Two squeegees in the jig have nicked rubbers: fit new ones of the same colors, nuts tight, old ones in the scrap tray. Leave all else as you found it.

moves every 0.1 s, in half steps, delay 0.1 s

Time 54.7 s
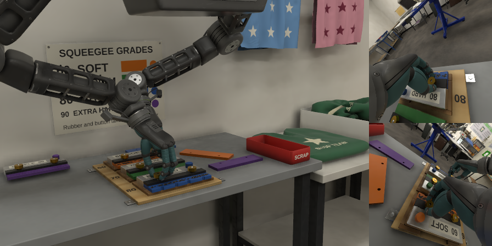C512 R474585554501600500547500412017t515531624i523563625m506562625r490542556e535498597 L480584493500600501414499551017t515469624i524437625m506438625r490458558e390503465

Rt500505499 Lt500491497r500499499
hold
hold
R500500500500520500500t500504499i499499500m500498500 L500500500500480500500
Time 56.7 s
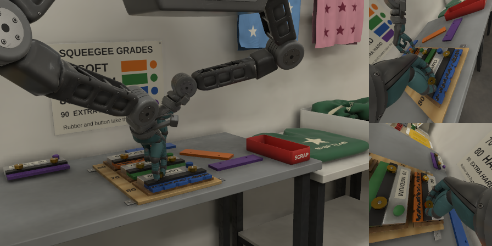C512 R474585554501600499400501502017t514530624i523563625m507562625r490540560e584513572 L479584493500600500498500400017t515470624i524438625m506439624r490457556e429496402

R500500500503602499500 L499498502501400503500e623510497
R500500500503582499500i499496499r500501498 L501498503501418503500
R500500500503558499500 L501498503499442502500e557514513
R500500500501530498500 L501496503500470500500e515514514
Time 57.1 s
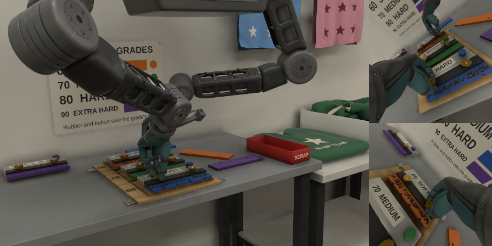C512 R474585554500600499423501564017t515530624i523563625m507562625r490542558e583523544 L479584492499600500560501420017t514470624i524438625m506439624r490457556e454497399

Rr500501499 L500492504
L501486503
R500500500500492500500 L502480501500508500500
R500500500500474500500 L502476501500526500500e457494493
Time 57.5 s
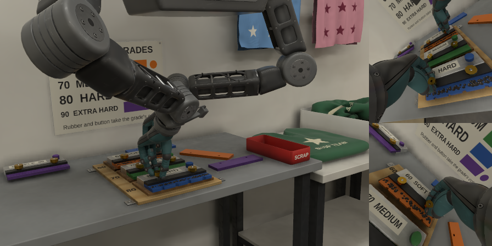C512 R474585554501600500432501573017t515530624i523563625m507562625r490543556e582524538 L479583492499600500570501429017t515470624i524437625m506439625r490457556e456498400

R500500500500448500500 L500478500500552500500
R498500499500422500500 L497484501499580502500
R498500499500402500500t499510498i500494498 L497490501500598500500
R498500499498394499500 L499494502500606500500
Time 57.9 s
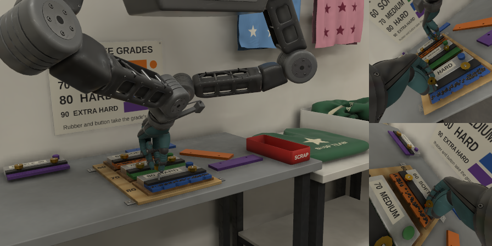C512 R474585554501600500412501548017t516531624i523564626m506561625r490543556e585521550 L480579493499600500544501410017t515470624i524437625m506439625r490457556e443497399

R498500499498394499500 L498498499500606500500e354494552
R501500498497398501500 L498500499501602498500
R501500498496402500500 L498502499499598497500
R501500498497408498500 L498500499498592499500
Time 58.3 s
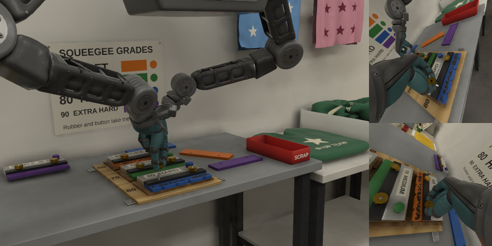C512 R474585554501600501402501478017t515530624i524563625m506561625r490543556e581510580 L480578493499600501473501404017t515470624i524437625m506439625r490457556e415495408

R501500498498414499500 L498500499498586499500
R501500498498416499500 L500500500498584499500
R501500498498416499500 L500502500498586499500i498506498m501502499
R501500498497412498500 L502500501498588499500
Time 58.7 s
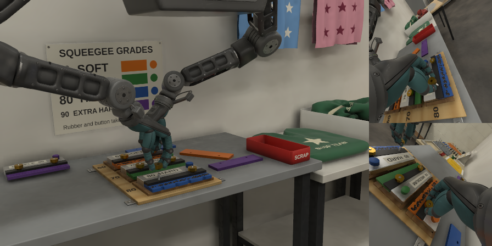C512 R474585554501600501433501426017t515531624i524563625m506562625r490543556e567501596 L480578493499600501423499436017t515470624i524437625m506439625r490457556e397495424

R501500498498404499500 L502500501498594499500e459514606
R501500498498398499500 L502500501498602499500
R501500498498394499500 L502500501498608499500
R501500498498396499500 L502500501498606499500
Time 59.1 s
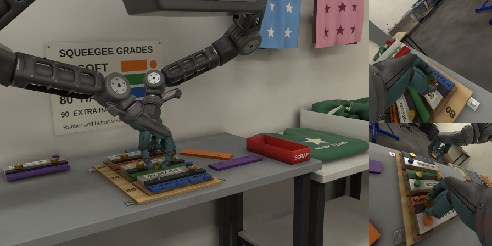C512 R474585554501600500491501400017t514531624i524563625m506562625r490543556e551500598 L480578493499600502400499495017t515470624i523437625m507438625r490457556e389497445

R501500498500412500500 L502500501498588499500
R503498499500436500500 L502500501497566501500
R503496499500466500500 L501500498497538501500
R502494501 L502500501
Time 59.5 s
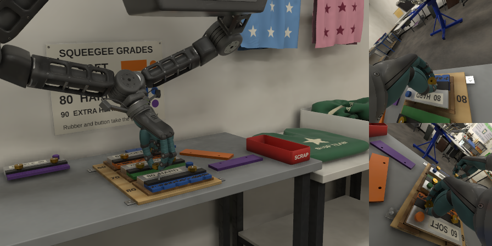C512 R474585554501600500550500413017t514530624i524563625m506562625r490543556e535499597 L480578493500600502415499553017t515470624i523437625m507438625r490457556e389501465

R500490500501498498500
R500482500
R500476500500500500500t502511497
R500476500
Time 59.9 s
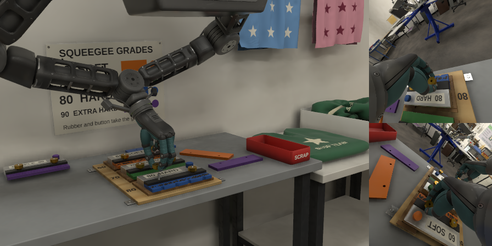C512 R474583554501600500555499416017t514530624i524563625m506562625r490543556e533498597 L480578493500600501419499559017t515470624i523437625m507438625r490457556e390502467

R500482500
R498488499
R500494500
hold
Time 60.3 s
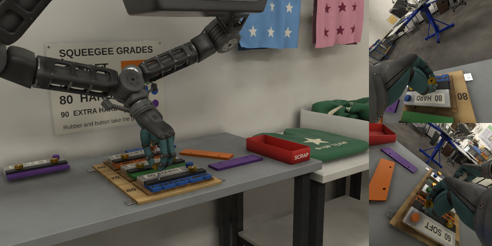C512 R474579554501600500554500416017t515531624i524563625m506562625r490543556e534497598 L480578493500600501419499559017t515470624i523437625m507438625r490457556e390502467

hold
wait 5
R509500501500504500500 L492500498500492500500
R522500499500512500500e528494512 L479500492500482500500
R551500496500532500500 L451500484500458500500
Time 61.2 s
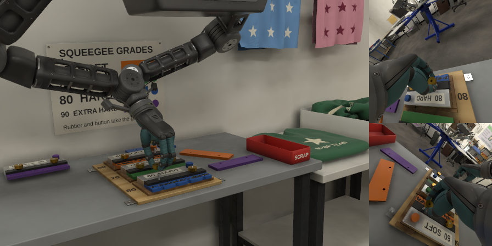C512 R474579554501600500554500416017t515531624i524563625m506562625r490543556e535497598 L480578493499600501418499557017t515470624i523437625m507438625r490457556e389502467

R580500492500548500500 L423500477500434500500
R607502490500562500500 L399500470500414500500
R613500486500566500500 L392502466500406500500
R609500489500566500500 L396502468502410501500t500490497m499502500
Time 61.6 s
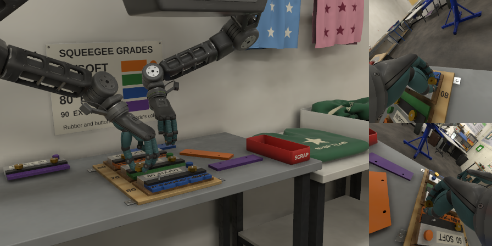C512 R489579553501600500527500404017t515531624i524563625m506562625r490543556e555495602 L466578489500600500402500520017t515470624i523437625m507438625r490457556e382489446

R595504490500558500500 L411506474502424501500
R567522494500540500500 L440524483500450500500
R537540497500520500500 L467544492500474500500
R512556500 L489558498
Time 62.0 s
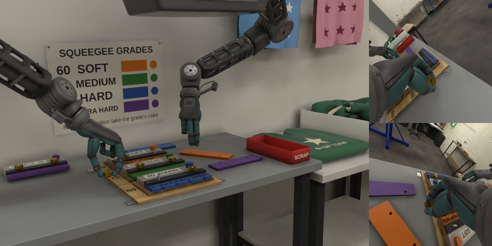C512 R506579550501600500490500401017t515531624i524563625m506562625r490543556e581490599 L449579484499600500404499471017t514469624i523437625m506438625r490457556e381472428

R503562499498502499500e482522491 L498562499502498501500
R500552500e480520495 L500550500t502490497m500504498
R499536502500500500500 L500532500
R500520500 L499516502500500500500
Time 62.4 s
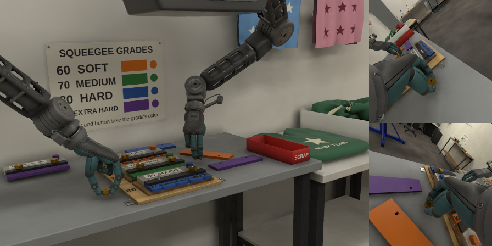C512 R509591550501600500484500401017t515531624i524563625m506562625r490543556e579493597 L447591483499600501407500464017t514469624i523437625m506438625r490457556e382478431

R500510500t500508498i499496499m500497499 L500508500t501493498i499505499m500502499
Rt500503500i500499500m500499500 L500504500t500497500i500502500m500501500
Rt500499500i500501500m500501500 Lt500501500i500499500m500499500
Rt500497500i500503500m500503500 Lt500503500i500496500m500496500
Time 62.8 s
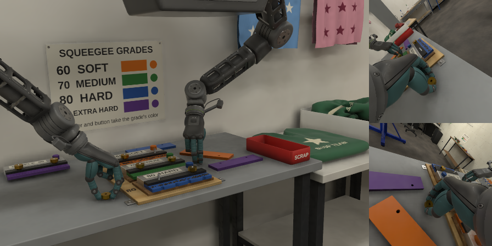C512 R509594550501600500485500401017t515531624i524564625m507562626r490543556e579495597 L447593483500600501407500464017t514470624i523437625m506438625r490457556e382480432

Rt500495500i500505500m500505500 Lt500505500i500494500m500495500
Rt500492500i500507500m500508500r500498504 Lt500507500i500493500m500493500r500502504
Rt500492500i500503500m500508500r500497506 Lt501507500i500493500r500503506
Rt500494500m500507500r500498507 Lt501506500i500494500r500502507
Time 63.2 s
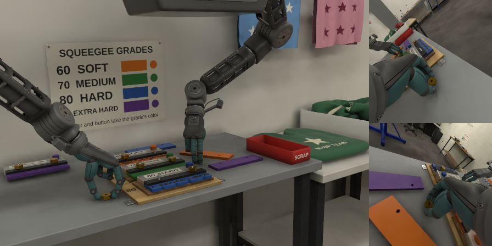C512 R509594550501600500485500401027t515526624i524569625m507567625r490542557e579495597 L447593483499600501407500464026t514474624i523432625m506432625r490458557e382480432

R501500498t500496500r500499506 L500500500t501505500r500501505
R501490498t500499500 L500490500t501503501r500500504
R501474498t500502500r500500502 L500474500t500499500
R500446500t500508499i499498499m500497499 L500446500t500492499i500502500m500502499r500499500
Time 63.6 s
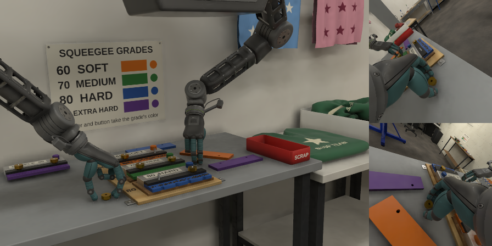C512 R509594550501600500484500401037t515520624i524570625m507574625r490540565e579494597 L447593483499600501407500464037t515480624i523427625m506430625r490460565e382479432

R498426499t501512498i499496499m500494499r500500497 L500426504t500488498i500505500m500504499r500500497
R498432487500498500500t500501500i500499500m500499500r500500501 L501432514t500500501i500499500m500500501r500500501
R495454469500494500500t500502500i500498500m500499500r500501500 L502454532500502500500t500499500i500501500m500502500r500500501
R492478437500488500500t499495501i501502501m500499501r500500502 L503478560500504500500t500502500m500499500r500500502
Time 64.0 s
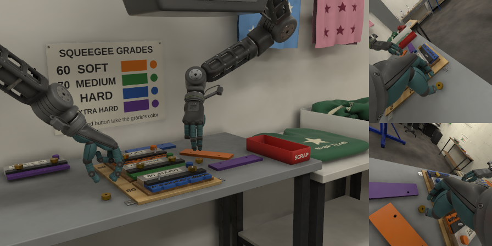C512 R509581550501600500485500401025t516529623i523567625m507570625r490540564e583489599 L447581484499600501407500464026t515472623i523429625m506432624r490460564e381472428

R487492408500484500500 L505492592500506500500t500496499i500504500m500502499r500500499
R486500391500480500500 L506500611500506500500t500503501i500502501m500498501r500500501e492556572
R486500384500478500500i500501500 L508502619500506500500i500501500
R485500381500478500500 L507500621500506500500r500500501
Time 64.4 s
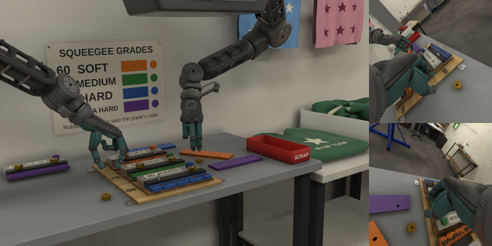C512 R507579533501600501495501400030t515525624i524569626m507569626r490540566e576495597 L448578500499600501405500468026t515473624i523431625m506432625r490460565e380478436

R486500384498478499500e427554470 L508500619500506500500
R488500399498482499500e433546471 L506500618500508500500
R490500424500486500500 L506500618500508500500
R495500455499492502500 L506498606501506498500
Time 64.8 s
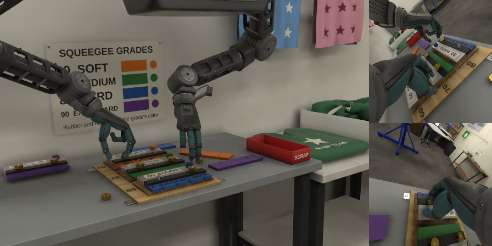C512 R505579513501600500509500400030t515524624i524570625m507569626r490540566e562506592 L449578521499600501404500471030t515476624i523431625m506431625r490460566e381489454

R499500478 L506498583500504500500
R500500496500498500500 L504500551
L502502524
L500502504
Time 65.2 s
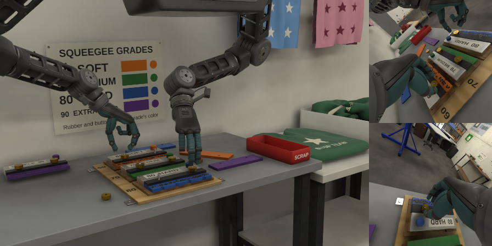C512 R504579505501600500514500401030t515524624i524570625m507569626r490540566e558509589 L451577541500600500403500476030t515476624i523431625m506430625r490460566e383494468

hold
R500500500
L500500500
hold
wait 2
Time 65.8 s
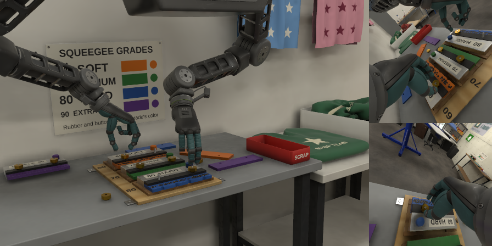C512 R504579505501600501514501401030t515524624i524570625m507569626r490540566e558509589 L451578542499600500403500475030t515476625i523431625m506430625r490460566e383494469

L500500500501502498500
R498502499 L500504500
R498512499 L502514501
R498524499 L503522499t500494500i500504500m500505500
R501530498 L503528499
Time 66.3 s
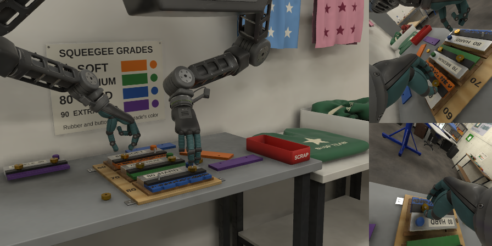C512 R503579505501600501514501401030t515524624i524570625m507569626r490540566e558509589 L451579542500600501403500476030t515476624i523431625m506430625r490460566e384495469

R501528498 L501528498t500494500i500504500m500505500
R500518500 L500520500t500496500i500504500m500505500
R500508500 Lt500501500i500501501
Lt500493498i500502500m500502499r500500499
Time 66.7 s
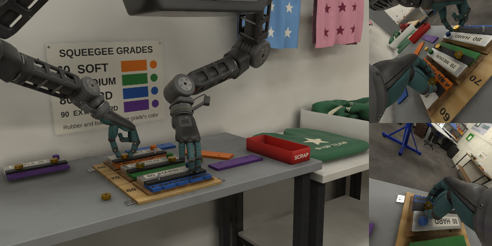C512 R503585504501600501514500401030t515524624i524570625m507569626r490540566e558511587 L451584542500600501403500476019t515470625i524435625m506437626r490460566e385497470

R499502502500504500500t500499500 L498502499500496500500t501486495i499505498m500504497r500500497
R499500502500524500500 L498502499500478500500t501486496
R499500502500548500500 L500500500500454500500i499506498m500506498r500500497
R503502499500568500500 L503500499500432500500i499507498r500500497e513516436
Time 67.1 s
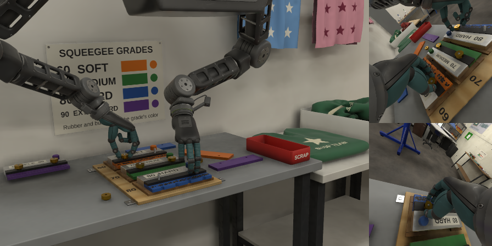C512 R503585505501600501509501400029t515526624i524570625m507569626r490540566e559511587 L451584542500600501404500471017t515468624i524435625m506437625r490460564e385497468

R503500499499580502500t501498501 L502500501500420500500r500500497
R501500498499586502500 L503500499500412500500t503487497r500500497
R500500500500590500500t500501500 L503500499500410500500t503485496i499508498m500507498r500499497
R500500500500594500500t500501500 L503500499500406500500t504483495r500499497
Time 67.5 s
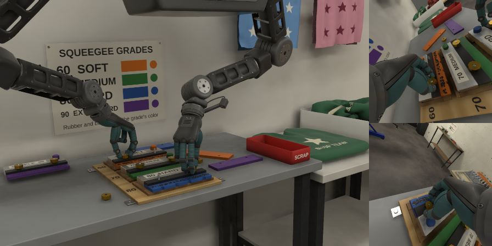C512 R503585504501600500465500406031t515524625i524570625m507569626r490540566e578510581 L451584542500600500426500433016t514468624i524436625m506438625r490460561e389501455

R503498499502596501500 L503500502502406501500t504482494i499509498m500508497e609564412
R503500499502594501500 L502500501502404501500r500499498
R501498498502594501500 L502500501502404501500i498508497m499507497
R500500500502596501500 L501500503500402500500r500499499
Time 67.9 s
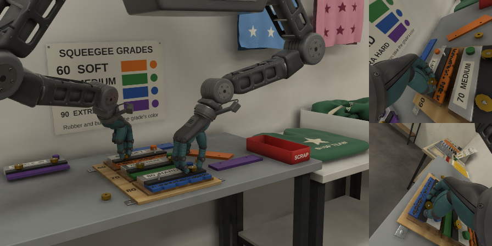C512 R503585504502600499412501453030t515524625i524570625m507569626r490540566e597510561 L450584542500600501488501401016t514469624i524437625m507439625r490458557e409513438

R500500500502598501500 L501500503500402500500t504483495i499507498m500506498r500499499e649546482
R502500501502604501500t500506500i500495500m500494500 L501500503499396502500t504482494m500506497
R499500502503614499500e504468311 L501500503499386502500e662534525
R503500499503608499500t500506500i500494500m500494500 L502500501499392502500i498508497e635526544
